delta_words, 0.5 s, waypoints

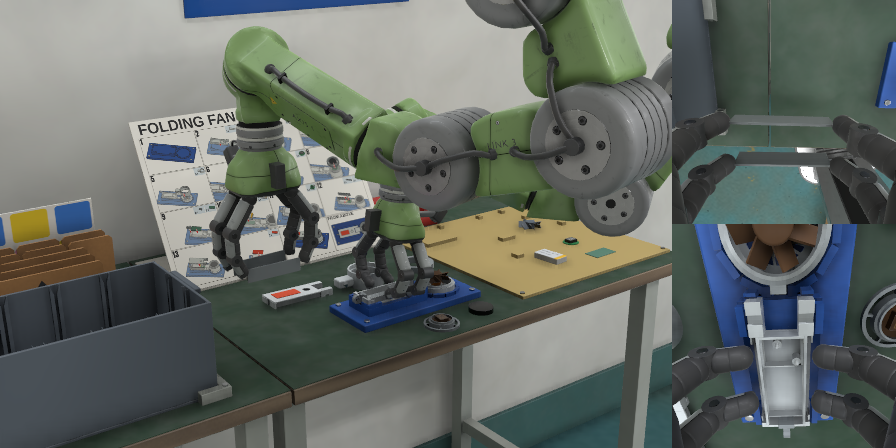R 66 518 1246, -11 99 -6, 53 1 -85, 38, tips 19 -27 130, 18 27 131, -18 27 131, -18 -27 131. L -102 397 1091, 0 100 0, 84 0 55, 75, tips 18 43 146, 18 -48 146, -18 -46 146, -18 46 146. Base. Camera 1327, -1 31 95, 100 3 0

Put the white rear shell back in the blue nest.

R right 15 up 47 away 27 tipaway 3 ccw 5 tipright 2 open 38t499480516i500523516m500523516r500477516 L right 0 close 15t500496500i500505500m500504500r500497500 B500500500
